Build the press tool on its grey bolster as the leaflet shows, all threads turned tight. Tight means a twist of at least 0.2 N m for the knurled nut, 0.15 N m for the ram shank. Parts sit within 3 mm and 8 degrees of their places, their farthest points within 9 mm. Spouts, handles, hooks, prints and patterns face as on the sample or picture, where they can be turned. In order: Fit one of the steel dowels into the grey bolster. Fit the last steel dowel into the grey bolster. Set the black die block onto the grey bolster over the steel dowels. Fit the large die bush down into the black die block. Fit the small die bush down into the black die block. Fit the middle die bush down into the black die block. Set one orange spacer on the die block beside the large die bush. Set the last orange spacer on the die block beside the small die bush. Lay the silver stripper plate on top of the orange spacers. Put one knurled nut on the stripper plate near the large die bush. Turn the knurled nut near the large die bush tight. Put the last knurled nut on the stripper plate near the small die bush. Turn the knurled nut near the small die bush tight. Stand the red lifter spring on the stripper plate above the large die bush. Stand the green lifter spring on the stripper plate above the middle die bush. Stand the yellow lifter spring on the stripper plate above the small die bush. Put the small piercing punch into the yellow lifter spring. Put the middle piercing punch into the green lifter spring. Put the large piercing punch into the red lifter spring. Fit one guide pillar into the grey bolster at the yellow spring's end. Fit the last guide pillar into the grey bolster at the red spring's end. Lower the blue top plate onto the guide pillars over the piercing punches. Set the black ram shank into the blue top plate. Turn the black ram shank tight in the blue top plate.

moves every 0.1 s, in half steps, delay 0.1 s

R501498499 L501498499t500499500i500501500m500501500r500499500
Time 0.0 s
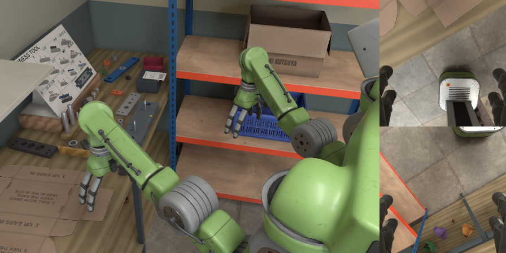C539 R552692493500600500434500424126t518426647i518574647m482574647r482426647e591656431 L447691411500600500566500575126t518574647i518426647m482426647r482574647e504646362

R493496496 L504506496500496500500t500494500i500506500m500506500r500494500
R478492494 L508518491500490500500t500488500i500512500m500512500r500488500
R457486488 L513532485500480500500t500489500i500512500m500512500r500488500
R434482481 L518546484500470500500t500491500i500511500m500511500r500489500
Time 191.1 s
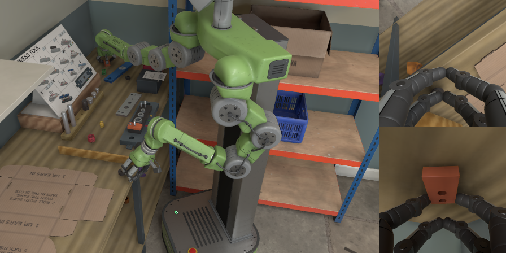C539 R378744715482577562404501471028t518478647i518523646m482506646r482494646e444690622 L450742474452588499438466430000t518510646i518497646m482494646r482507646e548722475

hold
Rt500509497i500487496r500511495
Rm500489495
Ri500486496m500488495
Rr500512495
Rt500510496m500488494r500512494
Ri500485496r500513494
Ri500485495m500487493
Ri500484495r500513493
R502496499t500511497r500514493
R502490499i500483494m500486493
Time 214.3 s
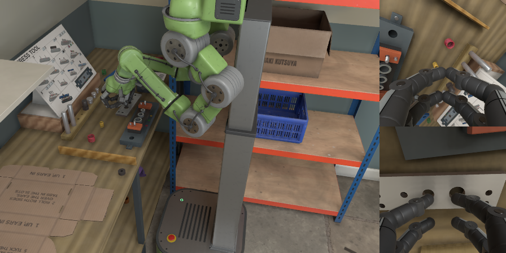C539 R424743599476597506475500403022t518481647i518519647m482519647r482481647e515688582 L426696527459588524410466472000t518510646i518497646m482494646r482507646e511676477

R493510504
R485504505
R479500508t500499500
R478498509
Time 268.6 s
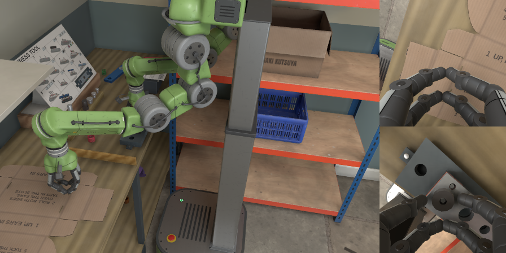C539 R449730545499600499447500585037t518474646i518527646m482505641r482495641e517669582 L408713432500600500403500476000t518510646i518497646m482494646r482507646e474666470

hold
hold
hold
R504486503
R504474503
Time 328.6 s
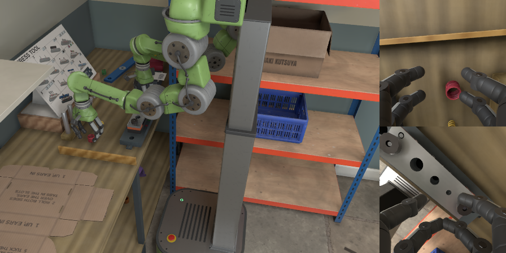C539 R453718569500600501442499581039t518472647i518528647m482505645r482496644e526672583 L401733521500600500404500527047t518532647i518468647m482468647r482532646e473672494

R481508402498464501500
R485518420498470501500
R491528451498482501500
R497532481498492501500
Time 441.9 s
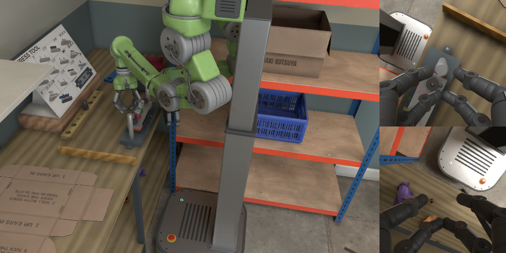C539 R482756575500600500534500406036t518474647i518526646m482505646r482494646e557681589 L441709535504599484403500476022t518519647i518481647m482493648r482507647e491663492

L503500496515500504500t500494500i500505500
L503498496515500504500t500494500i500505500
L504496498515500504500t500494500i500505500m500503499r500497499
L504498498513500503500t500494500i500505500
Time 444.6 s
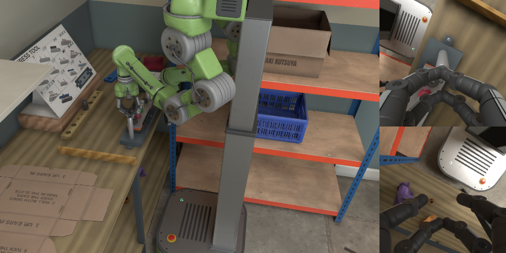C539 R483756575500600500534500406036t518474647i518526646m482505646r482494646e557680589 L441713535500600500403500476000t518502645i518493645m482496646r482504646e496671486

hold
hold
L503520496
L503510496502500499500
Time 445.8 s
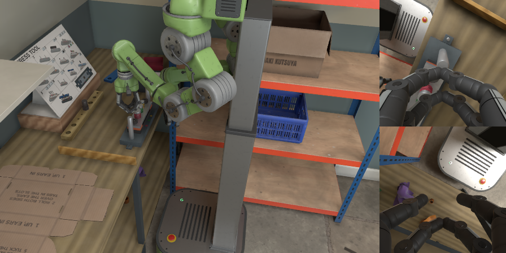C539 R483756575500600500534500406036t518474647i518526646m482505646r482494646e557680589 L442708535500600500403500476000t518502645i518493645m482496646r482504646e497668486

Lt501473481i500540469m500542466r500458466
Lt501479486i500533477m500535474r500465474
Lt500485490i500525485m500526482r500474482
Lt500492495i500515492m500517490r500483490
Lt500498499i500505498m500507496r500493496
Lt500501499i500500499m500502498r500498498
R500496500t500504500i500497501m500504499r500496499 Lt500501499
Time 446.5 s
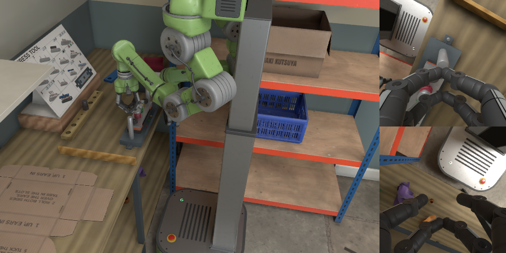C539 R483756575500600500534500406036t518474647i518526646m482505646r482494646e557680589 L441708535500600500403500476000t518504645i518493645m482495646r482505646e497668486

R500484500t500498500i500502501m500524501r500476501 Li500501499
R500466500t500492500i500508500m500529501r500471501 Li500501500
R501438497t500485500i500514500m500530501r500470501 Lt500487493i500518490m500519488r500481488
R499414498t500483500i500518500m500524500r500477500 Lt500506501i500495502m500496501r500505501
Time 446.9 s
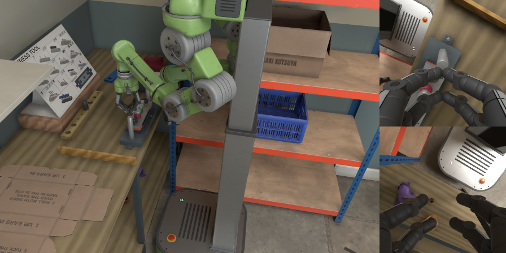C539 R483752575500600500534500406040t518472647i518528647m482522647r482477647e557680589 L441708535500600500403500476000t518506645i518492645m482494646r482506646e497668486

R500402500t500486500i500515500m500516500r500484500e500494500 Lt500504502i500497503m500497502r500504502
R500396500e494502496 Lt500505502m500496502r500504502
R495392503e481500494 Li500501501m500499501
R485394505 Lt500499500i500503499m500501500r500499500
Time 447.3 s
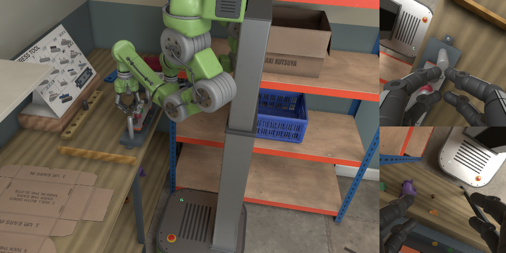C539 R483732575500600500534500406075t518454647i518545647m482546647r482454647e558678589 L442708535500600500403500476004t518510646i518490647m482491647r482509646e496669486

R458410514 L500500500i500503499m500502500r500498500
R431430523 Li500503500m500503500r500497500
R410452531 Lt500498501r500497500
R401470535 Li500502500m500502500
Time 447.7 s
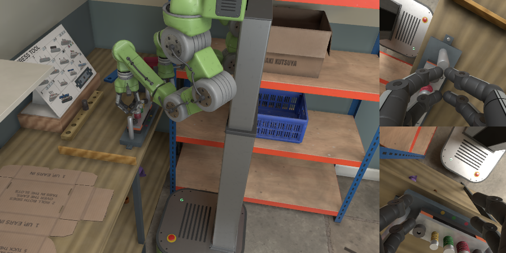C539 R472712579500600500534500406077t518453647i518547647m482547647r482453647e541674582 L442708535500600500403500476000t518509646i518493647m482493647r482508647e497668486

R398484537 Lt500497501r500498500
R398490537 Lt500493496i500514494m500513494r500488494
R398492537 Lt500480488i500531480m500531481r500470481
R398492537 Lt500476484i500536474m500536474r500465475
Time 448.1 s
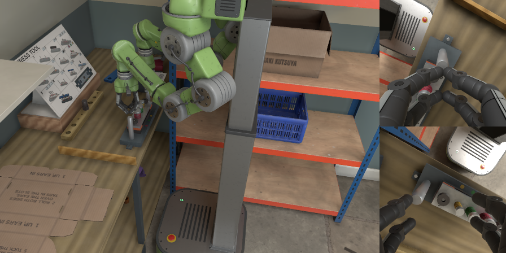C539 R453709586501600500534499406077t518453647i518547647m482547647r482453647e524673581 L441708535500600500403500476000t518507647i518494647m482494647r482506647e497668486

R398494537 Lt500483490i500526483m500526483r500474484
R398494537 Lt500491495i500516491m500516491r500484492
R399498534 Lt500498498i500506497m500505497r500494497
R404508531 Lt500500499i500502498m500502498r500498498
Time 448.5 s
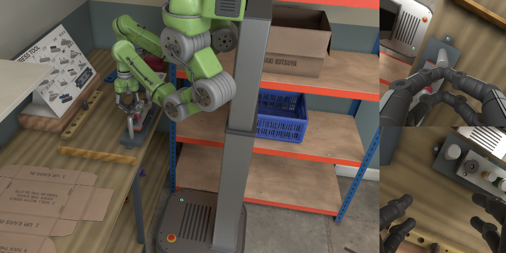C539 R428707595502600500534499406077t518453647i518547647m482547647r482453647e496671585 L441708535500600500403500476000t518507646i518496646m482495646r482505646e497668486

R427532524 Lt500500499
R454554516
R478564506 Li500503499r500497499
R492564502
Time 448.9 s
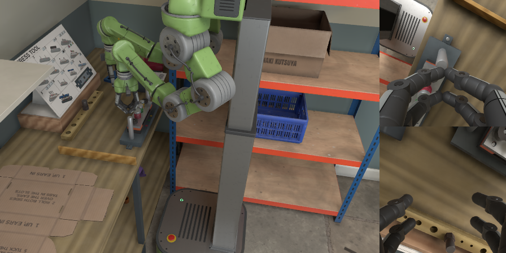C539 R414716600502600500534499406077t518453647i518547647m482547647r482453647e486677587 L441708535500600500403500476000t518509645i518495646m482494646r482507645e497668486

R499564498 Lr500497499
R501562497
R501552497 Lt500498499
R502540499
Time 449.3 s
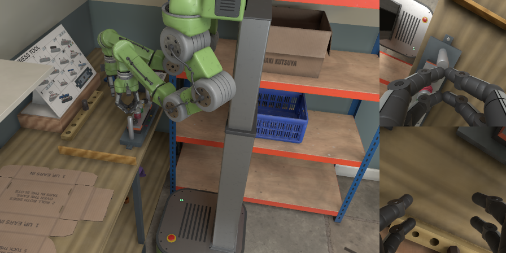C539 R414728600501600500534499406078t518453647i518547647m482547647r482453647e487681587 L441708535500600500403500476000t518509645i518495646m482494646r482507646e497668486

R502522499
hold
hold
hold
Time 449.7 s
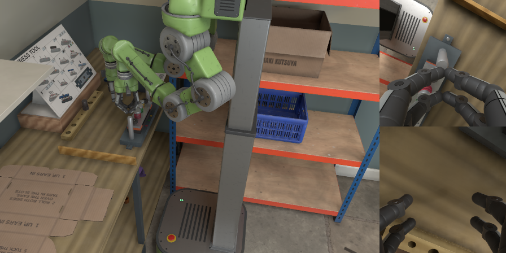C539 R414733600501600500534500406078t518453647i518547647m482547647r482453647e488683586 L441708535500600500403500476000t518509645i518495646m482494646r482507646e497668486

B500500503
B498500513
B497501528
B495501543
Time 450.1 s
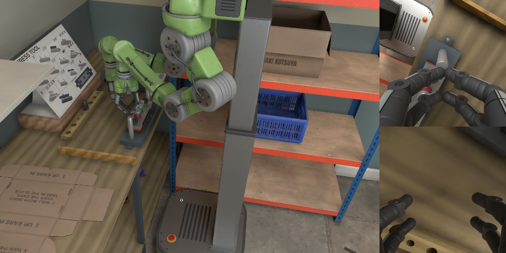C539 R413733599500600500536500407078t518453647i518547647m482547647r482453647e488683586 L441708534500600500403500474000t518509645i518495646m482494646r482507646e497668486

Lt500498500 B494501554
B492501564
B491501570
Lt500502501i500498501m500496501r500504501 B491501574
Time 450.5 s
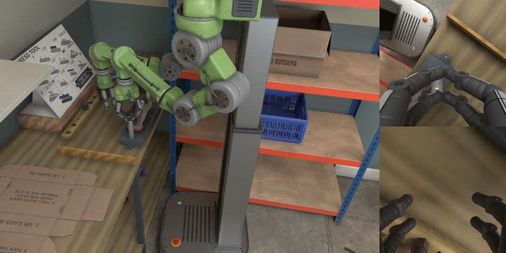C539 R406733579500600500549500413078t518453647i518547647m482547647r482453647e482683578 L444708520500600500408500460000t518509646i518495646m482494646r482507646e507668481

Lt500499500m500498501r500501501 B491501574
Li500499501m500499501 B492501571
Lt500497500m500501500 B493501565
Li500501500m500502500r500498500 B494501556
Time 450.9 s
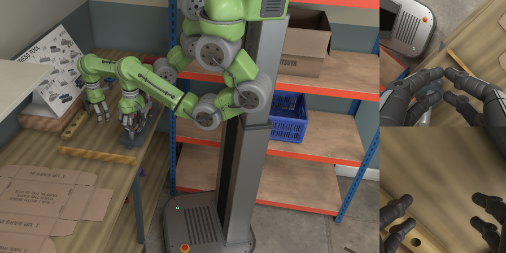C539 R402733551500600500567500426078t518453647i518547647m482547647r482453647e476683566 L452708501500600500419500441000t518508646i518493647m482492646r482509646e522668477

Lt500497500m500502500r500497500 B495501544
Lt500489494i500519490m500517491r500483491 B496501530
Lt500477485i500536475m500533477r500467477 B498501516
Lt500476484i500538472m500535474r500465474
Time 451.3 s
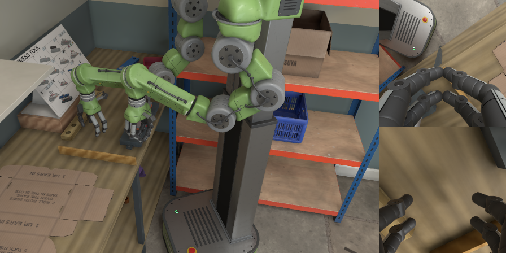C539 R402733533500600500577500436078t518453647i518547647m482547647r482453647e474683558 L459708490500600500428500430000t518506646i518494647m482494646r482506646e531668475

Lt500483489i500529481m500526483r500475483
Lt500491494i500519489m500516491r500484491
Lt500498498i500509496m500506497r500494497
Lt500502500i500502499m500500499r500501500
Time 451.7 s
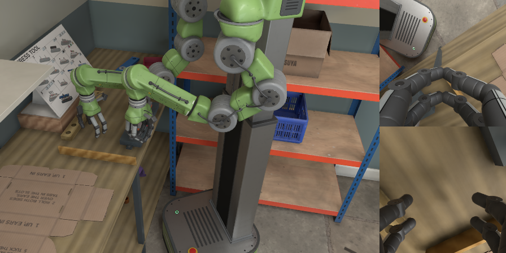C539 R402733532500600500577500436078t518453647i518547647m482547647r482453647e474683558 L459708489500600500429500430000t518506645i518496646m482495645r482505645e531668475

Lm500500499
Lr500500499
Li500502499
hold
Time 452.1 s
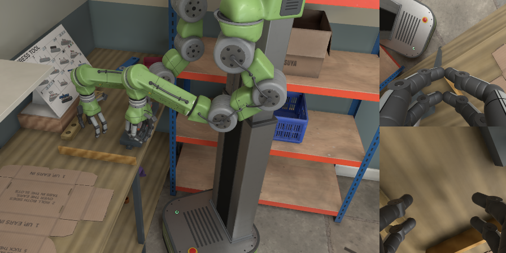C539 R403733532500600500577500436078t518453647i518547647m482547647r482453647e474683558 L459708489500600500429500430000t518509645i518495646m482493645r482507645e532668475

hold
Lr500498500 E489500
Lm500502500 E464498
Li500503499 E432496
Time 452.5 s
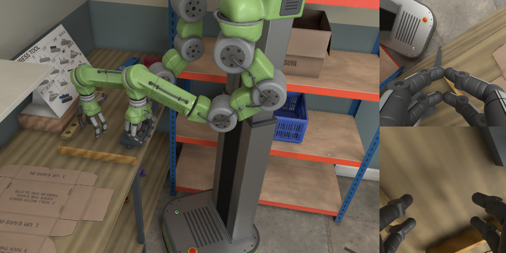C539 R402733532500600500577500436078t518453647i518547647m482547647r482453647e474683558 L459708489500600500429500430000t518509645i518495646m482493645r482507645e532668475

E406494
Lr500497499 E398493
Lm500503499 E412494
Lt500498500 E442496
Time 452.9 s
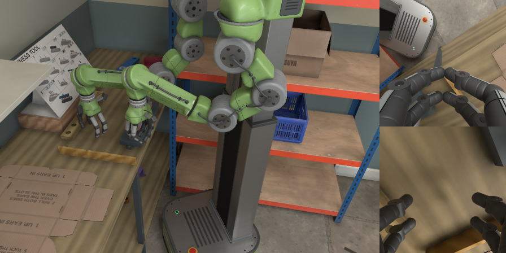C539 R402733532500600500577500436078t518453647i518547647m482547647r482453647e474683558 L459708489500600500429500430000t518509645i518495646m482493645r482507645e532668475

hold
Lt500498499
hold
Lt500498499
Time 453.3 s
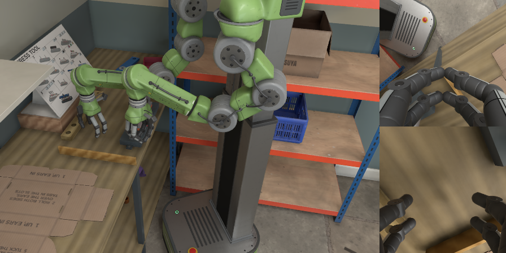C539 R402733532500600500577500436078t518453647i518547647m482547647r482453647e474683558 L459708489500600500429500430000t518508645i518495646m482494645r482507645e532668475

Lr500497499
Lm500503499
R502498504500502500500 L503498501i500504498
R504494521500510500500 L503490501
R503488541500520500500 L503478501
R503482563500532500500 L503466501
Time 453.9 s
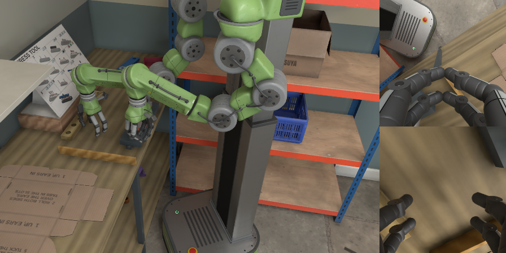C539 R402732536500600500572500431078t518453647i518547647m482547647r482453647e475683559 L459706489500600500429500430000t518508645i518495646m482494645r482507645e531667475

R505478580500542500500 L502458499
R504474597500550500500 L502464499
R504472606500554500500 L503472501
R506472609502556499500 L503486501r500496499
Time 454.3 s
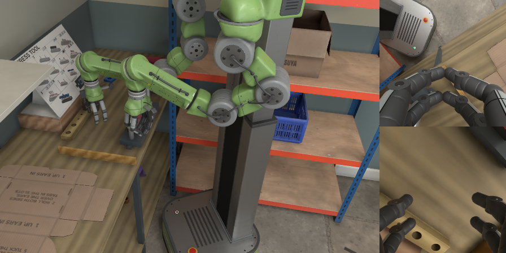C539 R403728553500600499548499412078t518453647i518547647m482547647r482453647e477682563 L459699489500600500429500430000t518508645i518495646m482494645r482507645e531663475

R506472609502558499500 L500494500m500504499
R504472610503558501500
R504472610503556501500
R506472609502556499500
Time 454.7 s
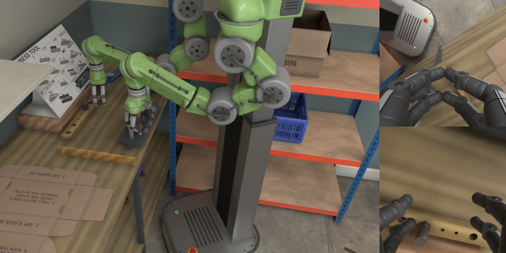C539 R404721579500600499503499400078t518453647i518547647m482547647r482453647e478678570 L459698489500600500429500430000t518508645i518495646m482494646r482507646e530661476

R505470607502556499500
R505470607502556499500e480482532
R504470610503556501500e476484537
R506472609503556501500e473482540
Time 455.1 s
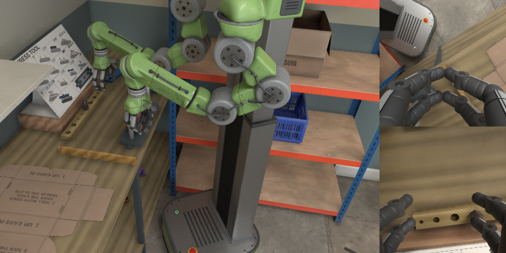C539 R404715603500600499461499408078t518453647i518547647m482547647r482453647e474674577 L459698490500600500429500430000t518508645i518495646m482494646r482507646e530661476

R505472607502556499500
R505470607502556499500
R505470607503556501500
R506470609503558501500
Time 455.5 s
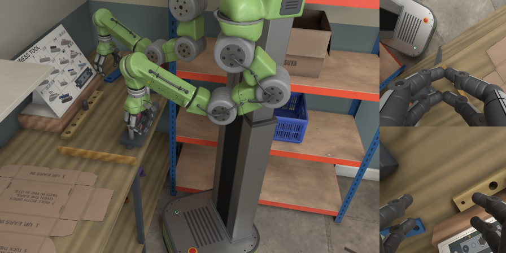C539 R405710623501600499431500428078t518453647i518547647m482547647r482453647e469670585 L459698490500600500429500430000t518508645i518495646m482494646r482507646e531661476

R505470607501556502500
R505468607501556502500
R505468607503556501500 Li500503499
R505470607503556501500
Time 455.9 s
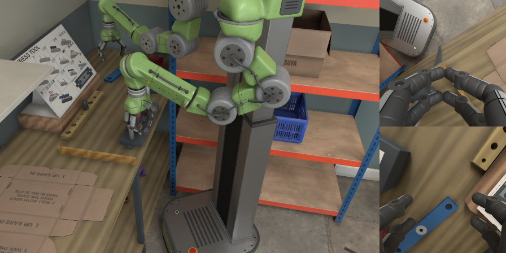C539 R406704650500600499405500468078t518453647i518547647m482547647r482453647e462659601 L459698490500600500429500430000t518508645i518495646m482494646r482507646e531661476

R505470607503556501500e477456570
R505470607503556501500e478452572
R504470606503556501500e477446574 Le498498501
R504472597503552501500e479442569 Le498494501
